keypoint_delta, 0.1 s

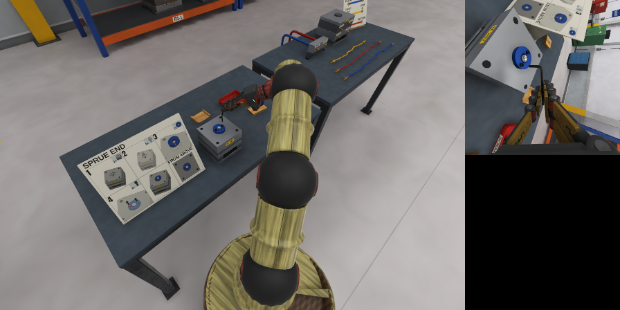R -31 694 826, -84 53 14, -53 -85 5, 4. Camera 909, 0 79 62, 100 0 0

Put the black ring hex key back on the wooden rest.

R489492507513515497515525494
